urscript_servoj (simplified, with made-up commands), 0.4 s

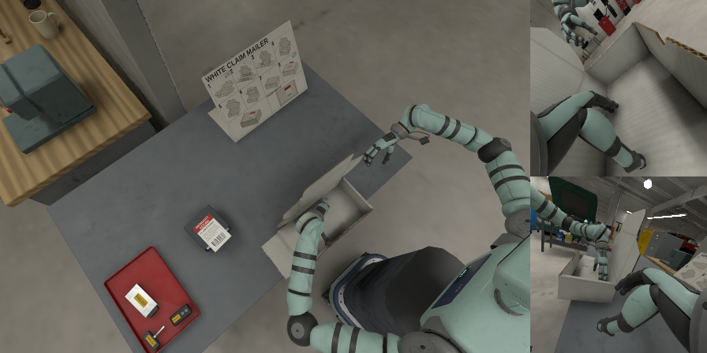R joints 57 61 -34 89 144 -80 -4, 521 -172 921, -32 43 -84, 50 83 23, 55, tips 13 5 104, 18 73 106, 4 73 105. L joints 58 47 -44 99 99 -73 -3, 523 91 812, 1 -2 -100, -29 96 -2, 81, tips 13 9 102, 18 -89 104, 4 -90 104. Torso joints 175. Base. Camera 462 416 1887, 27 -24 -93, -65 -76 0
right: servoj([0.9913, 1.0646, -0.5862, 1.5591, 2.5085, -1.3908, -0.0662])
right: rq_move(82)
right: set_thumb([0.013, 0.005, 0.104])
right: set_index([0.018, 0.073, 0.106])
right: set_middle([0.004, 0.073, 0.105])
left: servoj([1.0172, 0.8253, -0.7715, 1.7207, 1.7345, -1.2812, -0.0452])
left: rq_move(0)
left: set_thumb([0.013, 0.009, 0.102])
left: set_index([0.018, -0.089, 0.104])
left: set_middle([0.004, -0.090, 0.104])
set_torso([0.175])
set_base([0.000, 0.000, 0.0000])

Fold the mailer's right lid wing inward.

right: servoj([0.9845, 1.0121, -0.5702, 1.4130, 2.6047, -1.3413, 0.0064])
right: rq_move(80)
right: set_index([0.018, 0.072, 0.106])
left: servoj([1.0097, 0.8127, -0.7819, 1.6952, 1.7380, -1.2852, -0.0749])
left: rq_move(34)
left: set_thumb([0.007, 0.005, 0.102])
left: set_middle([0.006, -0.081, 0.107])
set_torso([0.174])
set_base([0.000, 0.000, 0.0002])
